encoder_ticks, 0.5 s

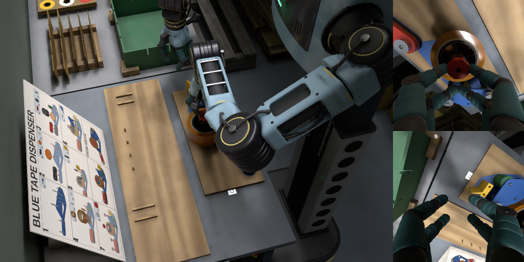R joints 27 66 -55 129 -123 85 116, 334 -241 131, 0 0 -100, -50 87 0, 32, tips 19 -24 131, 19 24 131, -19 23 131, -19 -23 131. L joints 60 11 -98 103 -120 80 58, 294 -56 101, -5 -7 -100, 79 -61 0, 27, tips 18 21 131, 19 -22 131, -19 -6 126, -19 6 126. Torso joints 868. Base. Camera 524 728 1063, -15 -59 -79, -97 26 -1
2354,2800,1425,3512,650,3015,3372,32,19,-24,131,19,24,131,-19,23,131,-19,-23,131,2730,2176,937,3219,685,2962,2704,27,18,21,131,19,-22,131,-19,-6,126,-19,6,126,868,0,0,2048

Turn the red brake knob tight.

2354,2799,1425,3511,651,3015,3372,31,19,-24,131,19,23,131,-19,23,130,-19,-23,131,2837,2152,842,3216,793,2929,1929,13,19,7,126,19,-3,124,-19,-4,125,-19,4,125,868,0,0,2048
